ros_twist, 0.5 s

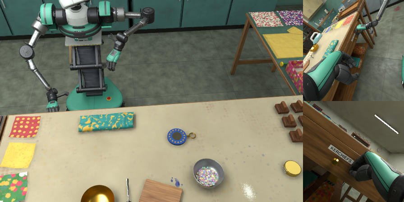R 677 -163 746, 78 15 -61, 60 11 79, 0, tips 15 41 124, 21 51 126, 4 48 123, -12 50 121, -28 53 109. L 406 230 950, -1 0 -100, -71 70 1, 24, tips 15 -27 124, 21 -67 125, 4 -67 125, -13 -67 122, -28 -69 110. Base. Camera 1912 336 2270, -66 8 -75, 10 99 1

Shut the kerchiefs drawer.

right_twist: {linear: {x: 0.011, y: 0.000, z: 0.000}, angular: {x: 0.00, y: 0.00, z: 0.00}}
right_gripper: {position: 0.000}
right_thumb: {thumb_x: 0.000, thumb_y: 0.000, thumb_z: 0.000}
right_index: {index_x: 0.000, index_y: 0.000, index_z: 0.000}
right_middle: {middle_x: 0.000, middle_y: 0.000, middle_z: 0.000}
right_ring: {ring_x: 0.000, ring_y: 0.000, ring_z: 0.000}
right_little: {little_x: 0.000, little_y: 0.000, little_z: 0.000}
left_twist: {linear: {x: 0.000, y: 0.000, z: 0.000}, angular: {x: 0.00, y: 0.00, z: 0.00}}
left_gripper: {position: 0.024}
left_thumb: {thumb_x: 0.000, thumb_y: 0.000, thumb_z: 0.000}
left_index: {index_x: 0.000, index_y: 0.000, index_z: 0.000}
left_middle: {middle_x: 0.000, middle_y: 0.000, middle_z: 0.000}
left_ring: {ring_x: 0.000, ring_y: 0.000, ring_z: 0.000}
left_little: {little_x: 0.000, little_y: 0.000, little_z: 0.000}
cmd_vel: {linear: {x: 0.000, y: 0.000}, angular: {z: 0.000}}
